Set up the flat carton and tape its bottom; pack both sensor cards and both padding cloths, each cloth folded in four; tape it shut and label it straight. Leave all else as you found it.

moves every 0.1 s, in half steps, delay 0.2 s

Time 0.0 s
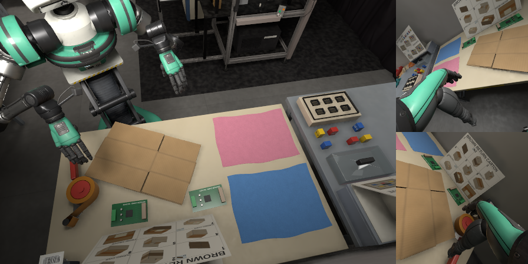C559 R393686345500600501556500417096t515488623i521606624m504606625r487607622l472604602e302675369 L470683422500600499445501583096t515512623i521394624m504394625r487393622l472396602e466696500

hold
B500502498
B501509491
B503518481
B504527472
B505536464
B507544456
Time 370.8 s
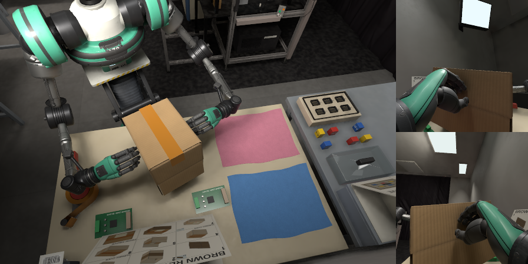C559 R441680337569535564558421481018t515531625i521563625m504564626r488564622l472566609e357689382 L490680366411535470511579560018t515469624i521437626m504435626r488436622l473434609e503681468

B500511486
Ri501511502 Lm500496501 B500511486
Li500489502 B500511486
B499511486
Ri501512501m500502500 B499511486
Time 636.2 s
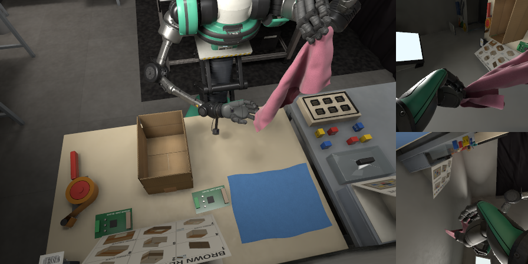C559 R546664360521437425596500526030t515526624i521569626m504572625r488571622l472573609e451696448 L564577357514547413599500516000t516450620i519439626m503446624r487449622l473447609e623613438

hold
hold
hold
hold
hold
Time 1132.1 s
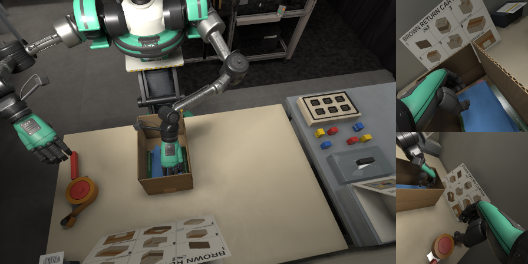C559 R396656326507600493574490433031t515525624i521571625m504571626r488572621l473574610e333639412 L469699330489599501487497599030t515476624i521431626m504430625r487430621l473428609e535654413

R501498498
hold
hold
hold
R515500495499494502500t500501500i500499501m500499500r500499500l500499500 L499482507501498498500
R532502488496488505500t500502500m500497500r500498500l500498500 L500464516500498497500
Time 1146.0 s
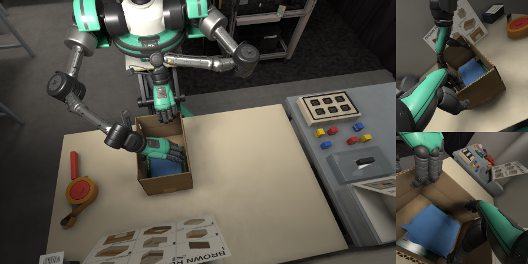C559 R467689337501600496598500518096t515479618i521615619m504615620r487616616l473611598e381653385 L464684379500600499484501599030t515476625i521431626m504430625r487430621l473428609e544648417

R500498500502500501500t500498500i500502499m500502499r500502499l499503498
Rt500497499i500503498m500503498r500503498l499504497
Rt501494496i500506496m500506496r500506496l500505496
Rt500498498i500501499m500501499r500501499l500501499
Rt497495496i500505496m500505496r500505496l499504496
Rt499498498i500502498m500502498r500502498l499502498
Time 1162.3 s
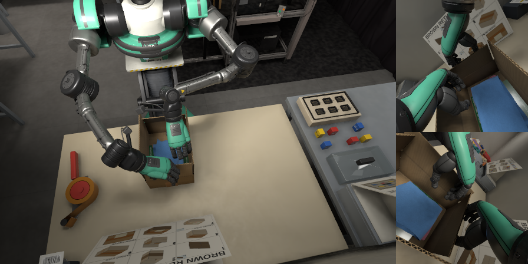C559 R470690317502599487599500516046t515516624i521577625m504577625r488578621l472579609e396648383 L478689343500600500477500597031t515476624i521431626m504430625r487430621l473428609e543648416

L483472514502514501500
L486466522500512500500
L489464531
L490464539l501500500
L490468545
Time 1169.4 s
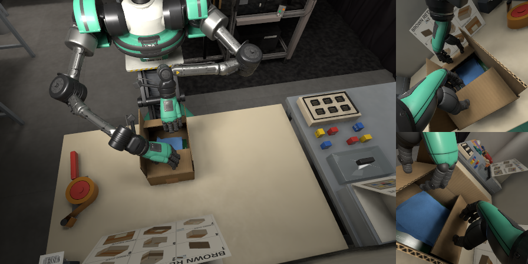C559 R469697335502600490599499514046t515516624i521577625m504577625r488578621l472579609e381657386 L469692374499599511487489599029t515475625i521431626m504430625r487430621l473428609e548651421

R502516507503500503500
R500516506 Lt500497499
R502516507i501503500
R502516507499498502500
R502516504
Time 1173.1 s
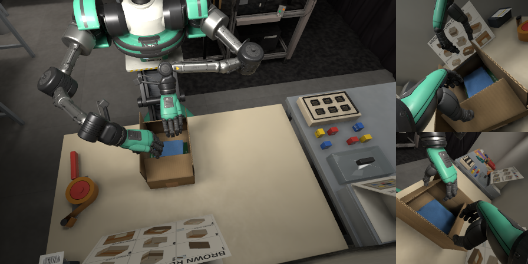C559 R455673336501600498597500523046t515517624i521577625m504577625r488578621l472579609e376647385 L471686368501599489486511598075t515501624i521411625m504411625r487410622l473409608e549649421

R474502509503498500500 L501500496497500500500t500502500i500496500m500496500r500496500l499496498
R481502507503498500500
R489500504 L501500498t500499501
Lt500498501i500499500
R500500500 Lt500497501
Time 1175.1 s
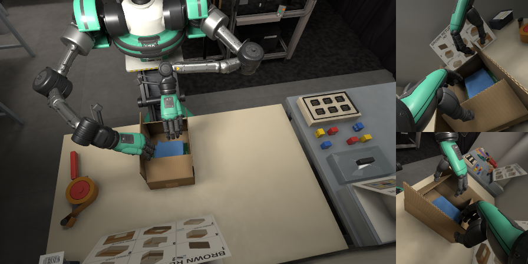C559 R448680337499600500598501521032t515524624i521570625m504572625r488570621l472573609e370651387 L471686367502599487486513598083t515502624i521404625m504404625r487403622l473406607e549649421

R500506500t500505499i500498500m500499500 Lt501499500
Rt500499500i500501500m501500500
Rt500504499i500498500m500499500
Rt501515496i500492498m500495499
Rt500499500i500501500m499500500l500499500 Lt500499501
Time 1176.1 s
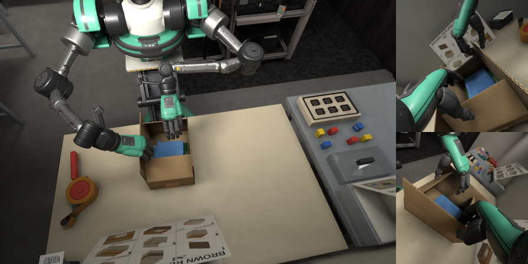C559 R448683337500600500598501521015t515532624i521563625m504562625r488562621l472563610e370652388 L471686367502599487486513598084t515502625i521404625m504404625r487403622l473406607e549649421

Rt500503500i500496500m500496500r500495500l500494500 Lt500499500
Rt500503500i500496500m500495500r500495500l500495500
Rt500503500i500496500m500496500r500495500 Lt500499499
Rt500504500i500496500m500495500
Rt500504500i500495500m500495500
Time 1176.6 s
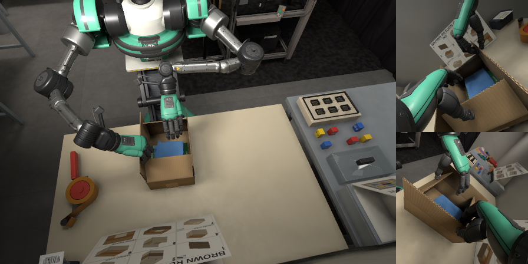C559 R448683337500600500598501521005t515536624i521557625m504556625r488555622l472555610e370652388 L471686367502599487486513598084t515502625i521404625m504404625r487403622l473406607e549649421

Rt500501500i500499500m501500500l500498500
Rt501509497i499496498m501499499r500498499
Rt502517493i499492496m501497497
Rt502520491i499490495m500495497r500497499
Rm500495497 Lt500499501
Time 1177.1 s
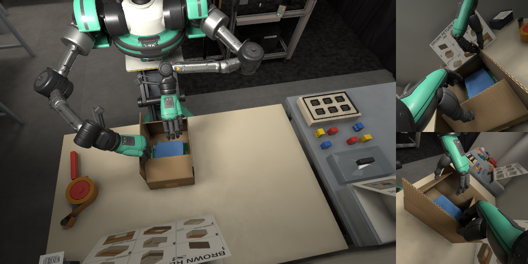C559 R448683337500600500598501521001t515538624i521554626m504554626r488552622l472552610e370652388 L471686367502599487486513598084t515502624i521404625m504404625r487403622l473406607e549649421

Rt502519492i499489495m500494497l500499500
Ri499489496r501496498
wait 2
L501500496t501503500i500497500m500496500r500497500l499494497
L502502491498500499500m500497500l499495498
L503502487t501507499i500494500m500494500r500494500l500493497e501494498
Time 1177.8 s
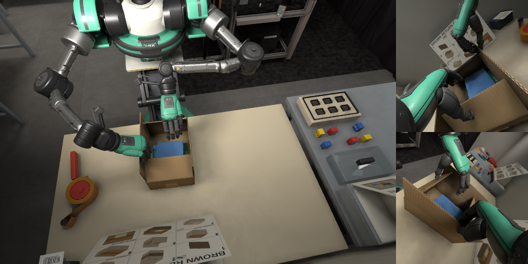C559 R448683337500600500598500522000t515540624i520554625m504553625r488551621l472550610e370652388 L471686367502599487486513598084t515502625i521404625m504404625r487403622l473406607e549649421

L502504486t500503499i500498500m500498500r500497500l500495498e501494498
L502504486t500505498i500495499m500493500r500493500l500494497
L503504487497502500500t500500499i500499500m500498500r500498500l499498499
L503504487t501504499i500492497m500493499r501494498l500496497
L503502487i500494497m500495498r501495498l500496497
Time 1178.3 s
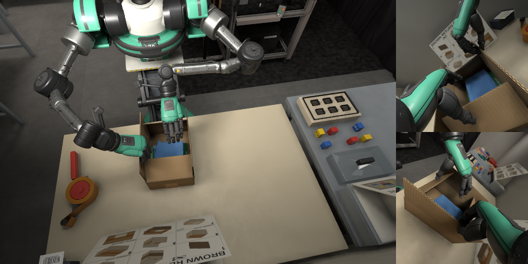C559 R448683337500600500598501522000t515540624i520554625m504553625r488551621l472550610e370652388 L471687363502599486486514598096t515511623i521400626m504398625r487397622l473398604e549649421

L502502489t501505497i500491495m500491496r500491496l500493495
L503504487t501499499i500496498m500497498r500497499l500498498
L503504487t500502497i500493496m500493496r500493496l500493495
L502504486497500500500t497497500i500498499m500498499r500498499l499494496
Rt501519492m500495498r500498499 L502502486t501501498i500493495m500493495r500493495l498489492
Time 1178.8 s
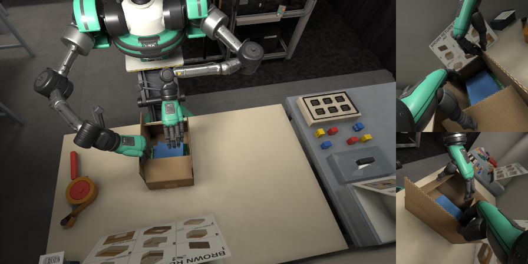C559 R448683337500600500598500521000t515540624i520554625m504553625r488551621l472550610e370652388 L472687360502599486487515598096t516519619i521389621m504388622r488387619l473395602e549649421

L503504487t502502499m501496497
L503502487t503508496i500492494m501492494r500492494l498491492
L502504489498500499500t502504498i500498498m500498498r500498498l500497497
L502504489t499508493i500494495m500494495r500494495l499495495
L503504487497500500500t500505496i500498499m500498499r500499499l500498498
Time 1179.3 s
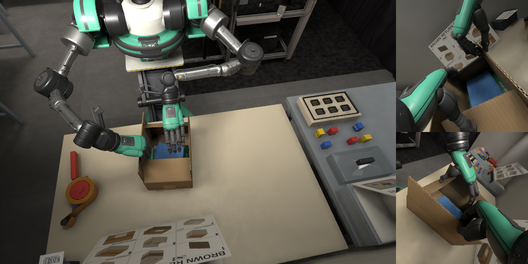C559 R448683337500600500598501521000t515540624i520554625m504552625r487550621l472550610e370652388 L473688357502599485487515598096t515523616i521380615m504380617r488379613l471384593e549649421

L503504487t500506491i500493495m500493495r500493495l498494493
L502504489t501504491i500494495m500494495r500494495l499495494
L501502493t501504492l499496495
hold
L501500498t505505493m500499499r500499499
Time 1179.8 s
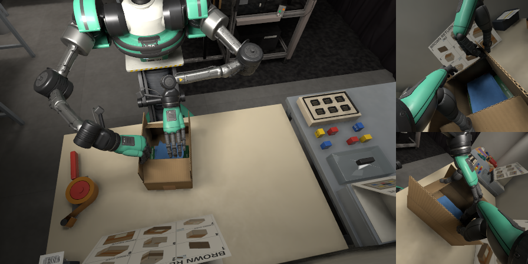C559 R448683337500600500598500521000t515540623i520554625m504552625r487550621l472550610e370652388 L474689353502599484487517598096t513533607i522373609m504372611r487372607l470378587e548650421

Lt506506493
Lt506506493
Lt506506493
Lt505506493
Lt505505494
Lt504505494
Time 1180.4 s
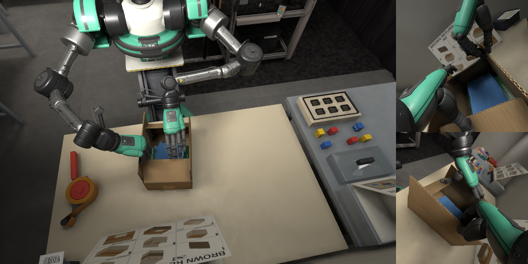C559 R448683337500600500598500521000t515540623i520554625m504552625r487550621l472550610e370652388 L474689353502599483487517598096t514536606i522370607m504370608r487369605l470376585e548650421

L500502500t504504495
L500506500503500500500
L500510500506500500500t502503496
L500512500507500501500
L500512500507500501500t501503497
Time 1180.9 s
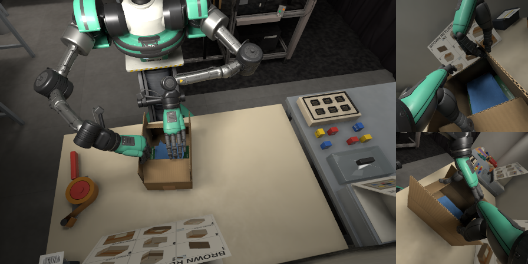C559 R448683337500600500598500521000t515540623i520554625m504552625r487550621l472550610e370652388 L474690353502599485487515598096t517538605i522370607m504370608r487369604l470376585e548650421

Rt500518493i500488495r500499500 L501512498507500501500
L501512498507500501500t500502497
L501514498507500501500t499502498
L501514498504500501500
L501514498504500501500e498498499
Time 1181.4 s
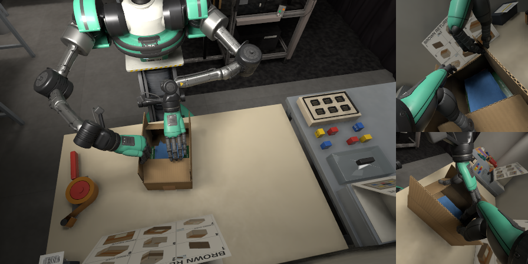C559 R448683337500600500598500521000t515540624i520554625m504552625r487550621l472550610e370652388 L474693353501600492487508599096t517538605i522370607m504369608r487369604l470376585e547651420

L501514498t499501499
L501514498503500500500t498501499
L501516498503500500500m500501501
L503514497503500500500
L503514500503500500500t499501500
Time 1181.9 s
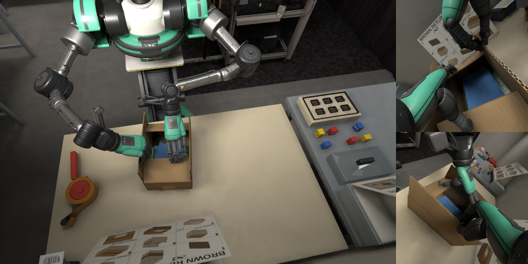C559 R448683337500600500598500521000t515540624i520554625m504552625r487550621l472550610e370652388 L474696353500600496487504599096t516537605i522370607m504369608r487369604l470376585e547651420

L503516500503500500500
L503516500t499500500
L503516500502500501500t498500500
L502518501t497500500
L502518501t498500500
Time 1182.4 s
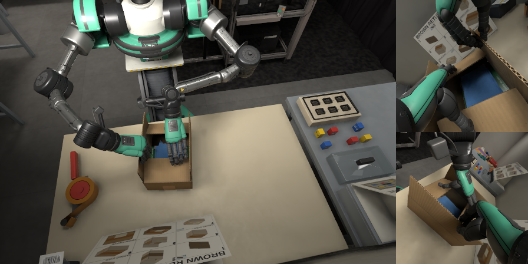C559 R448683337500600500598500521000t515540624i520554625m504552625r487550621l472550610e370652388 L474698352500600498487502599096t515538605i522370607m504369608r487369604l470376585e546652420

L503518500501500498500
L503518500t499500499
L502520501
L502520501502500501500
L502518501
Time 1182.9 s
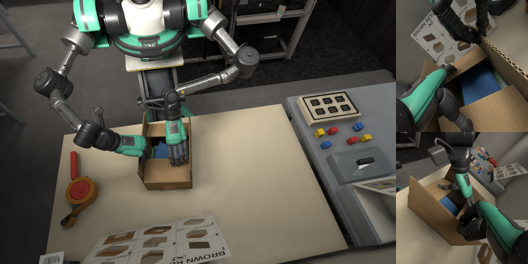C559 R448683337500600500598500521000t515540624i520554625m504552625r487550621l472550610e370652388 L474701352500600500487500599096t514537605i522370607m504369608r487369604l470376585e546653420

L502518501t499500499m500501501
hold
hold
hold
Lt500500499
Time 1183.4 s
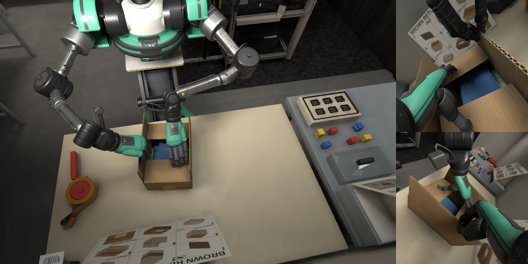C559 R448683337500600500598500521000t515540624i520554625m504552625r487550621l472550610e370652388 L474703352500600501487499599096t513537605i522370607m504370608r487369604l470376585e546654420

L502514501497500500500t501500500
L502516501496500499500
L502516501496500499500
L502516501496500499500t501500500
L502518501494500500500
Lt502500500
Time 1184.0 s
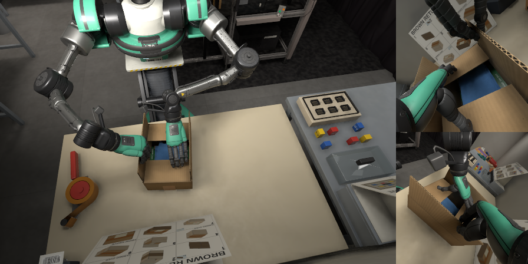C559 R448683337500600500598500521000t515540624i520554625m504552625r487550621l472550610e370652388 L474704352500600499487501599096t514537605i522370607m504370608r487369604l470376585e546654420

L502514504m499501501
hold
L500510503498500499500
hold
hold
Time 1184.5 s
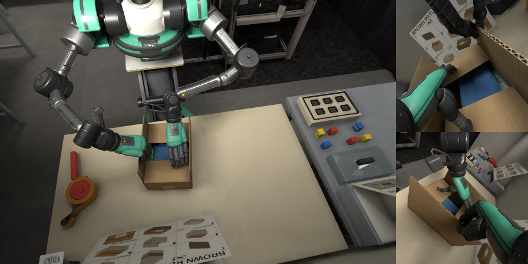C559 R448683337500600500598500521000t515540624i520554625m504552625r487550621l472550610e370652388 L474706352499600497487503599096t514537605i522370607m504370608r487369604l470376585e546655421

hold
R502500501500502500500 Lt502500500
R504500501
R507500501500504500500
R511500499500504500500
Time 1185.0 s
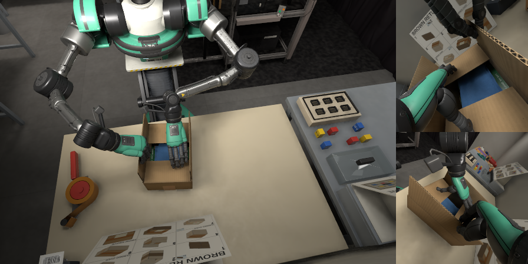C559 R448683337500600500598500520000t515540624i520554625m504552625r487550621l472550610e370652388 L474706352500600497487503599096t514537605i522370607m504370608r487369604l470376585e546655421

R513502501500506500500
R513502501
R513504501500504500500
R516504500
R516506500
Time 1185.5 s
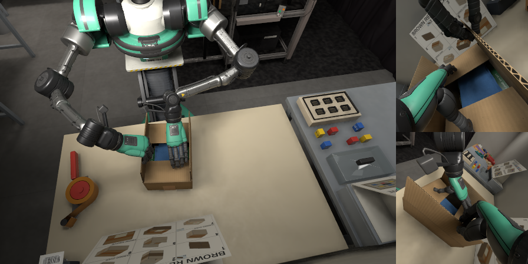C559 R451683337499600500599501517000t515540624i520554625m504552625r487551622l472550610e370652387 L474706352500600497487503599096t514537605i522370607m504370608r487369604l470376585e546655421

R514506502 Lt503500500
R514508502t500519492m500497499l501499499
R516508500 Lm501501501
R516508500
R516510500
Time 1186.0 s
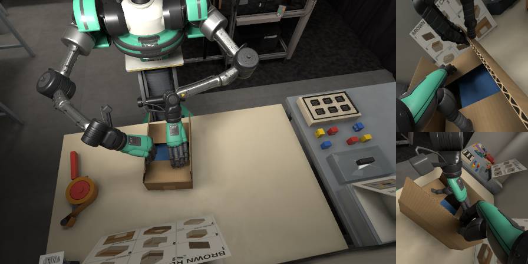C559 R454684337499600500599501516000t514539624i520553625m504552625r487551622l472551610e372652387 L474706352500600497487503599096t515537605i522370607m503370608r487369604l470376585e546655421

R516510500
R516510500
R514512499
R514512499
R513510501
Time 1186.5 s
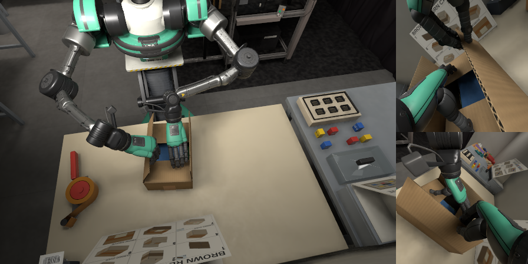C559 R456685337499600500599501516000t514539624i520553625m503552625r487552622l472552610e375652386 L474706352500600497487503599096t515537605i522370607m504369608r487369604l470376585e546655421

R510510501 Lm501501501
R508510499
Ri500490496r501496498l500497499
Lm501501500
Lt502501499
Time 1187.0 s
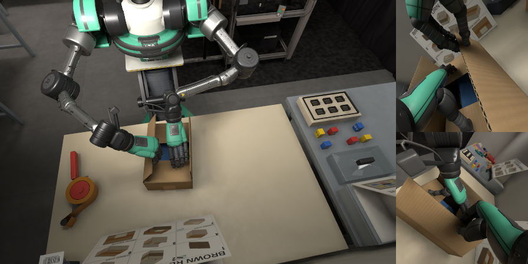C559 R458686337499600499599501516000t515539624i520554625m503552625r487552622l472552610e376653386 L474706352500600497487503599096t515537605i522370607m504369608r487369604l470376585e546655421

hold
hold
L502496501
L502486501m501502501
R503508500 L503472500m501502502e505482497
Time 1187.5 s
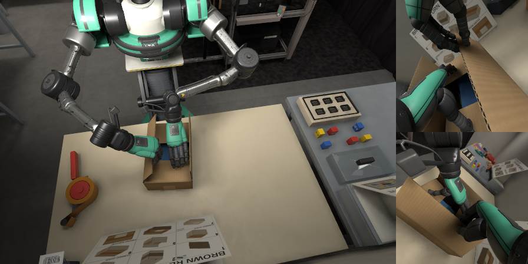C559 R458686337499600499599501516000t515539624i521554625m503552625r487552622l471551609e376653386 L474706352500600497487503599096t515537605i522370607m504369607r487369604l470376585e546655421

R503510500 L503464500t501499501r500501501
L504458498t499496504i499502502m499501501l500500499
L503460503t499492507i499505503m499502501r500504504l501502503
L501462511502500501500t499496504i500504503m499503503
L500462518t500495504i500504502m500502501r500506505l501503503
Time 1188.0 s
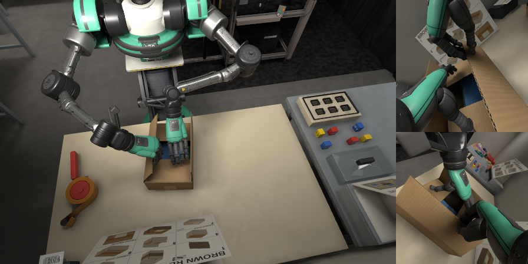C559 R459686337499600499599501516000t515540624i521554625m503553626r487552622l471551609e376653386 L475697352500600496487504599096t516535607i521371608m504371609r487370605l470377586e547652420

Rm501496498l502498500 L500464524t500502499i500500501m500501501r500503502
L499466528500504500500t500496503i500505505m500504504r500506504l501503504
L500466527501514498500t500498502i500505505m500505505r500506504
L502466523503524500500t500494504i500506505m500506505r500507505l501505505
Rt499518493m500495497 L503464521503530500500t500492506i500506504m500509507l500505505
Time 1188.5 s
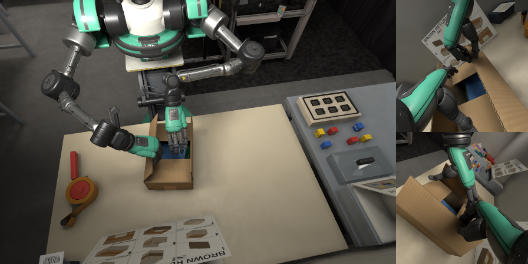C559 R459686337500600499599501516000t515540624i521554625m504553626r487552622l472551610e376653386 L475688359500600497489503599096t515530612i521377613m504375613r487378611l471381590e550649422

L504464520503532500500t500491506i500508505m500507505r500504503l500505504e526476522
L506466518503530500500i500506504m500507505r500504503l500505504
L505472515504526501500t500495502i500505503m500506503r500505503l500505503
L504480511503520500500t500494503i500505503m500506503r500505503l500505504
L503484505503514500500i500505503m500503502r500506503l500504503
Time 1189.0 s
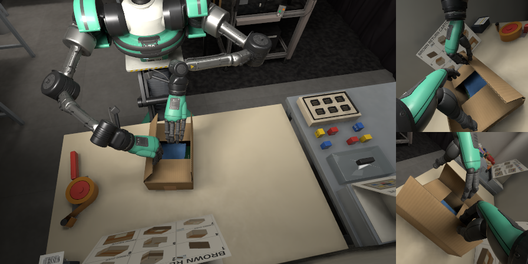C559 R459686337500600499599501516000t515539624i521554625m503552625r487552622l472551610e376653386 L476679364500600499515501599096t515519620i521387620m504386621r488385617l472389598e556644427

Lt500494501i500508503m500505502
Lt499500500i500503501m500502501r500501501
Lt500495501i500504501m500502500r500501501
L500500500t500483503i500508502m500504500
L500500500500502500500t500500501i500499501m500501501r500502501l500501501
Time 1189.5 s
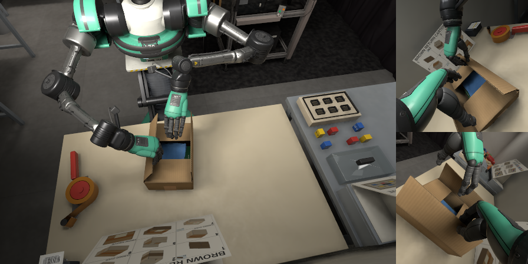C559 R459686337499600499599501516000t515539624i521554625m503552625r487552622l472551610e376653386 L476676366500600500523500597096t515513622i521395624m504393625r488391621l472394601e557642429

R501512498 L503498503500508500500
R504514498502502504500 L508498507500514500500t500505500i500499501m500503501r500506500l500504503
R507514498502502507500 L511496512500522500500t500501500i500500501m500502500r500502500l500502501
R508516499502500507500 L514494515500528500500t500498501i500499500m500502500r500501500
R508516499502500507500 L514494515500530500500t500498501i500502501r500501500l499500500
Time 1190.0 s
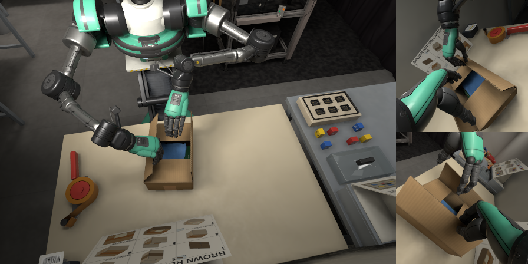C559 R459686337498600499599502516000t515539624i521554625m503552625r487552622l472551610e376653386 L477676367500600500530500595096t515510624i521396625m504396625r488396622l472397603e559642430

R508516499502502507500 L514494515502530501500t500491502i500506502m500502500r500504500l499500500
R508518499502502507500 L514494512502532501500t500497501i500502501r500502500
R507518498501500508500 L514496512502532501500t500496501i500501500m500501500r500504500l500501501
R507520498501500508500 L513496509500530500500t500486502i500506501m500504500
R507520498501500508500 L513496506500530500500t500499499i500500499m500505500r500505500l500501501
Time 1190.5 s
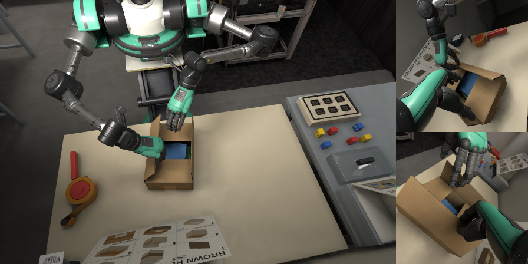C559 R461687337491600499598509516000t515539624i521554625m503552625r487552622l472551610e380651385 L480674371500600500555500583091t515504625i521400626m504398625r488398622l472401605e563642437

R507520498502500507500 L512496505500532500500i500497498m500505500
R507520498502502507500 L510496504502532501500t500505498i500496498m500505500r500504500l500503501
R507520498501502508500 L510496501500530503500t500501500i500496499m500501500r500502500e505496510
R506518500501500508500 L510496501500530503500t500487501i500499500m500504500r500502500
R506518500501500508500r501495498l501499499 L510496501499530504500t500497500i501495498r500502500l499499500
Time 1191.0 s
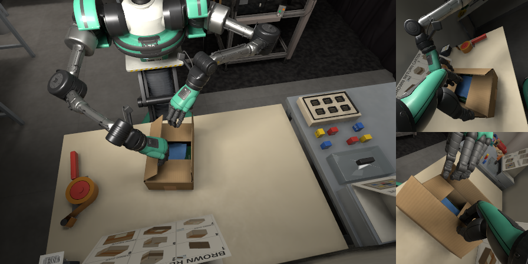C559 R463688337484599499597516516000t515539624i521555625m503552625r487552622l472551610e384650384 L483673374500600500576500564081t515502625i520406628m504405625r488405622l473406607e565642441

R507520498501500508500 L508498499498530506500i501501498m500505500r500504500l499500500
R506520500501502508500 L510498498499530507500t500502499i500503498
R506518500501502508500 L511496496499530507500t500499499i500504498m500503500r500504500l500502501
R504520498501500508500 L510498495499532507500t500498500i500495499
R504520498501500508500 L508498494498532506500t501485500i500503501m500506500r500503500l500503501
